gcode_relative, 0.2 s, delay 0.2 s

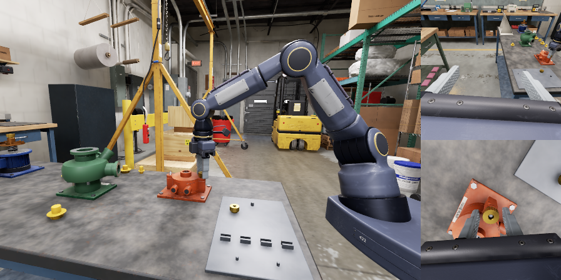R 505 -414 911, 0 0 -100, -12 99 0, 40. L 274 298 1201, 84 -48 -24, -51 -86 -7, 110. Base. Camera 682 234 1145, -30 -94 -17, -95 30 2

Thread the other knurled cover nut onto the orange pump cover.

T1 G91 G1 X-4.9 Y14.0 Z5.7 A0.0 B0.0 C15.9 S43.2
T2 G91 G1 X-0.5 Y0.2 Z0.1
